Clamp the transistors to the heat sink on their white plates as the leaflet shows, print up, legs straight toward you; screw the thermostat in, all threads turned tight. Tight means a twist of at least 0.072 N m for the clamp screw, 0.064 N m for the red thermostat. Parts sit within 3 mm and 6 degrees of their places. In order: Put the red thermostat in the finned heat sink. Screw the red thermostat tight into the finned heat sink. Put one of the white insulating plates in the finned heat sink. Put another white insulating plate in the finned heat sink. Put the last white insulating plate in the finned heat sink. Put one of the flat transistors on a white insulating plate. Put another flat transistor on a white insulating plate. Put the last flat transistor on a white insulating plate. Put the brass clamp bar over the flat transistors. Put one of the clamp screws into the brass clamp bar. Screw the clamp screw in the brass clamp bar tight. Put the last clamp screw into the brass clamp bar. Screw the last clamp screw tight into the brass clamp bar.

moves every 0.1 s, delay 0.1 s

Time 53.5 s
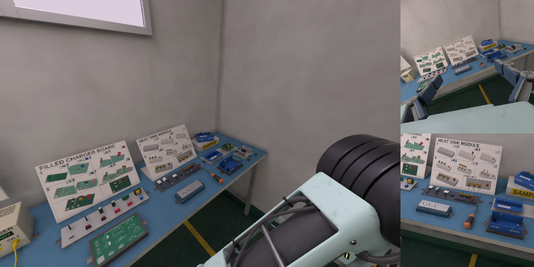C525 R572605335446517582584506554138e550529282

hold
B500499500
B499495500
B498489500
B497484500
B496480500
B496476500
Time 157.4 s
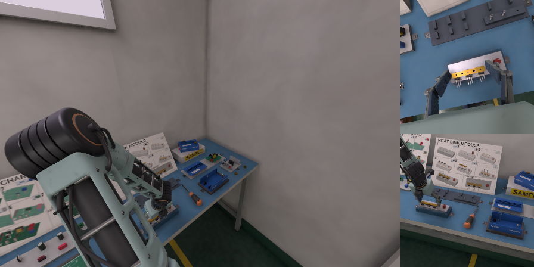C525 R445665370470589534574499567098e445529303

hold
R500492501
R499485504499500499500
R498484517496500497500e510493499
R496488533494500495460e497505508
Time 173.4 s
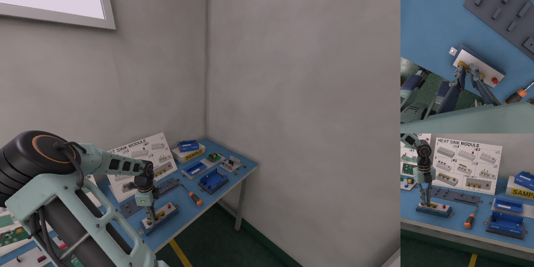C525 R443662367501600500467501595013e435535300

R500500500500443500500
R500500500500443500500
R500500500500442500500
R500499500500443500500e517491509
R500499500500442500500
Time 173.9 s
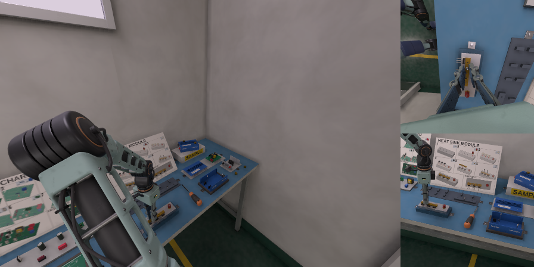C525 R443662367501600500403501525013e445529305

R500500500500442500500
R500500500500443500500
R500500500500442500500
R500500500500443500500
R500500500500443500500
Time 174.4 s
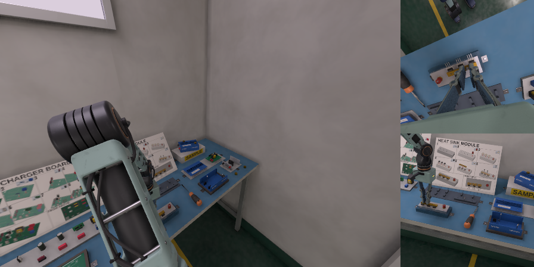C525 R443662367501600500434500425013e455526310

R500500500500443500500e514498508
R500500500500443500500
R500500500500442500500
R500500500500443500500
R500500500500443500500
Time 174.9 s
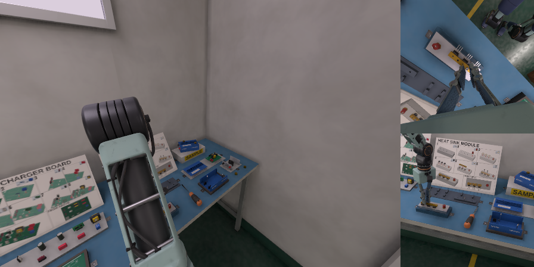C525 R442662367501600499536499407013e464525315

R500500500500442500500
R500501500500443500500
R500501500500443500500e512501507
R500500500500443500500
R500500500500445500500
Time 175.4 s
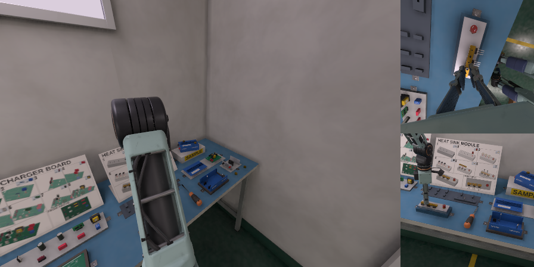C525 R442662367501600499599499489013e472525319

R500500500500463500500
R500501500500482500494
R500501500500494500500
hold
R500500500500500500500
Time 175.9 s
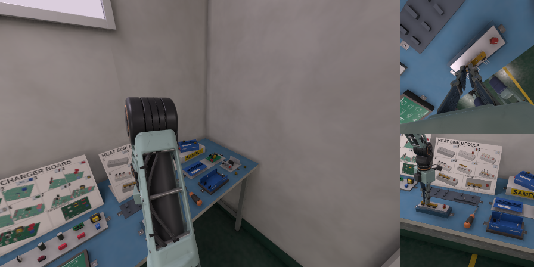C525 R442662367501600500597499526008e475525321

hold
R500500500500500500497
hold
hold
R500501500500525500500
R500501500500550500500
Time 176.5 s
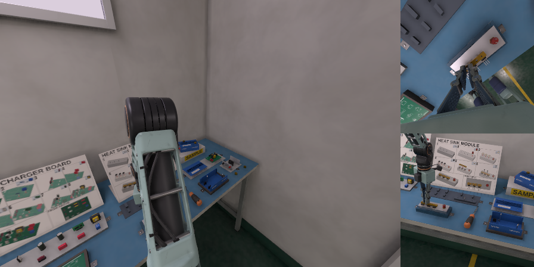C525 R442662367501600500599499511008e473525320

R500501499500558500500
R500501499500559500500
R500501499500558500500
R500501499500559500500e482501492
R500501499500558500500
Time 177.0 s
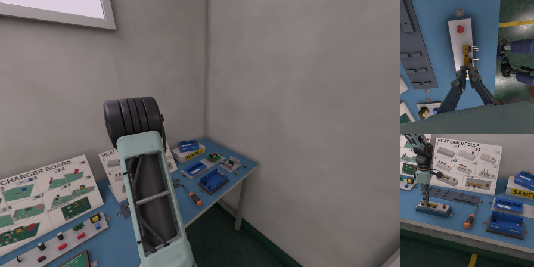C525 R442662367501600500563499423008e465525316

R500502500499558500500
R500502500499558500500
R500502500500558500500
R500502500500558500500e481504490
R500502500500559500500
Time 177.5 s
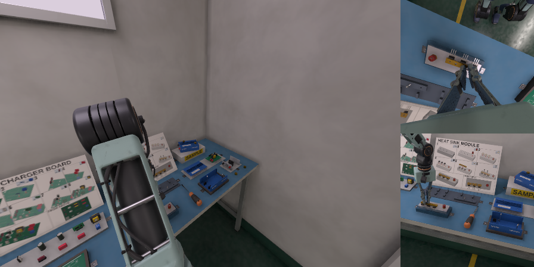C525 R442663367500600499459500409008e456526311

R500502500499558500500
R500502500499558500500
R500502500500558499500
R500502500500558499500
R500502500500558500500
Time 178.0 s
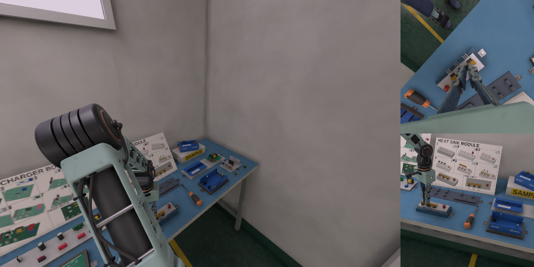C525 R442662367500600500400500496008e447529307

R500502500499559500500e478511490
R501502500499559500500
R501502500500558499500
R501502500500558499500
R501502500500558499500
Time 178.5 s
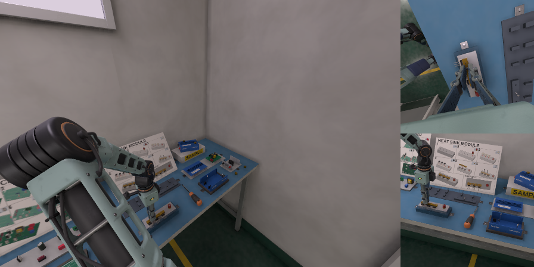C525 R442662367500600500462500593008e436534301

R501502500500558500500e477517491
R501502500500559500500
R501502500499558499500
R501502500499558499500
R501502499500559499500
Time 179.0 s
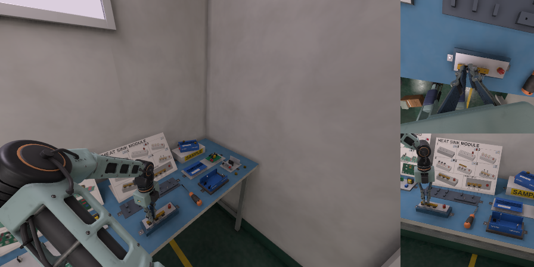C525 R442662367500600500557500582008e425543296

R501501499500554499500e482520492
R501501500499533499500
R500501500500512499500
hold
hold
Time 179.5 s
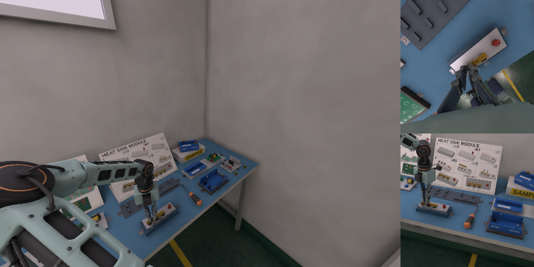C525 R442662367501600500595499532008e420549294

hold
hold
hold
R500501500499500500505
hold
R501501500
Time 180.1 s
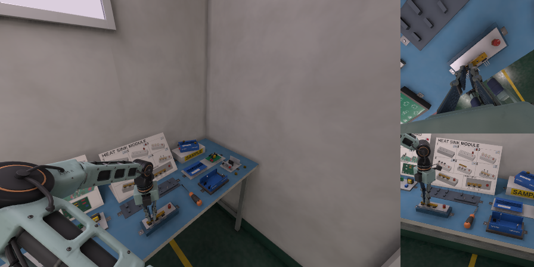C525 R442662367501600499595499532013e420549294

hold
R500501500500486500500
R500500500500463500500
R500500500500447500500
R500500500500443500500
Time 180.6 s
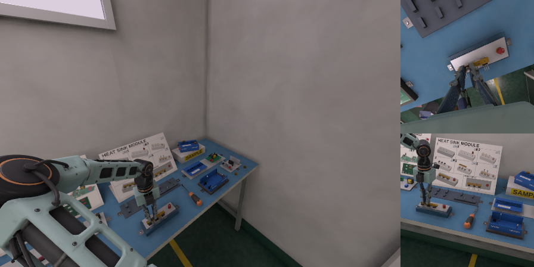C525 R442662367501600499569500572013e425544296

R500500500501443500500e517484507
R500500500500442500500
R500500500500442500500
R501501500500442501500
R501500500500442501500
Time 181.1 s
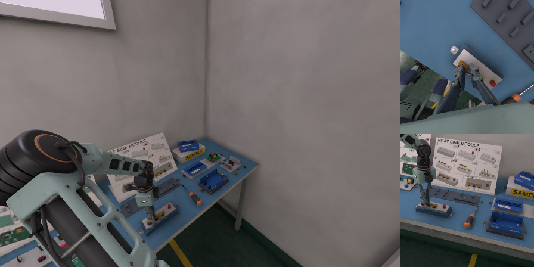C525 R443662367500600500458501591013e435535301

R500499500500442500500e518489508
R499499500500442500500
R499500500500443500500
R501500501500442500500
R500500500500443500500
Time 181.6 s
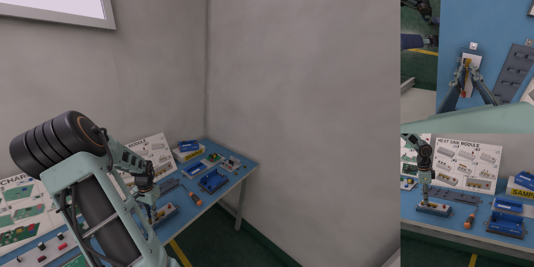C525 R443662367501600499401501514013e446529306

R500500500500443500500
R500500499500442500500
R500500500500442501500
R500500500500443500500e515496508
R500500500500444500500
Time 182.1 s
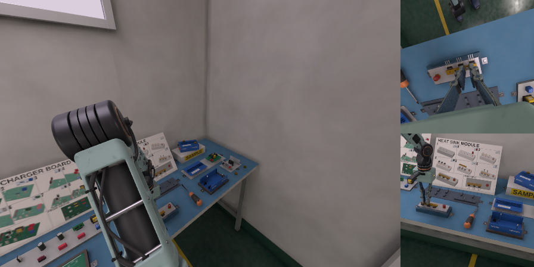C525 R442662367501600499452500412013e456526311

R500500500500442500500
R501500500500443500500
R500501500500443500500
R499500500500443500500
R500500500500442500500
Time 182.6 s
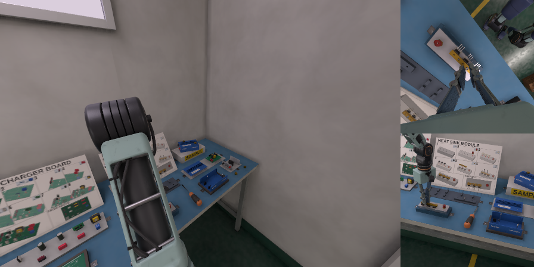C525 R442662367501600499547499412013e465525316

R501500500500443500500e512500506
R500500500500443500500
R500500500500443500500
R500500500500443500500
R500501500500453500500
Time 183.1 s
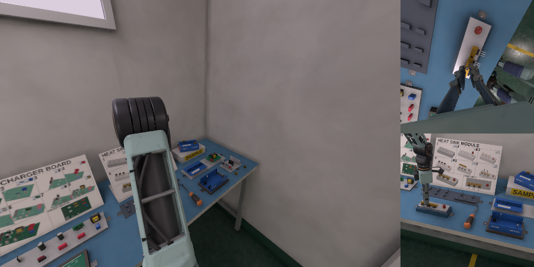C525 R442662367501600500600499500013e472525319

R500501500500473500500
R501501499500489500494
R501501499
hold
hold
